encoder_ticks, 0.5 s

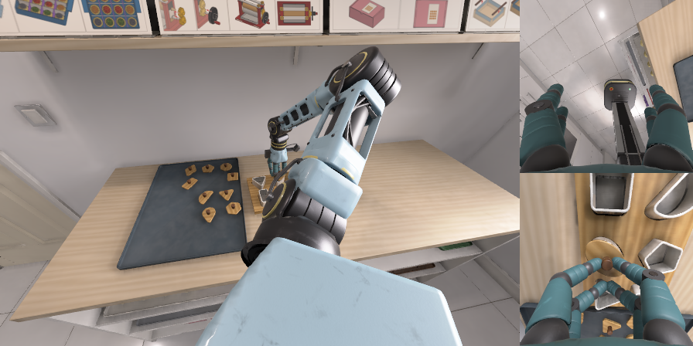R joints 27 125 -75 99 -56 49 20, 203 -631 76, 0 0 -100, -58 81 0, 10, tips 18 -12 130, 19 14 131, -19 6 128, -19 -5 128. L joints 120 31 -106 70 -66 98 -52, 545 190 312, 0 0 -100, 0 -100 0, 112, tips 19 66 131, 19 -66 131, -19 -66 131, -19 66 131. Torso joints 731. Base. Head -70 42. Camera 81 -81 578, 25 -70 -67, -94 -34 0
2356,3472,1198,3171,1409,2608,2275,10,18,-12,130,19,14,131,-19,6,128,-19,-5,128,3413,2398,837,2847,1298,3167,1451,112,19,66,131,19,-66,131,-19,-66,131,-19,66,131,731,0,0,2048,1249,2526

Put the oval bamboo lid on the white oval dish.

2357,3461,1187,3165,1410,2594,2271,0,18,-2,126,20,-4,123,-19,-2,124,-19,3,124,3413,2397,837,2846,1298,3167,1452,112,19,66,131,19,-66,131,-19,-66,131,-19,66,131,731,0,0,2048,1250,2526
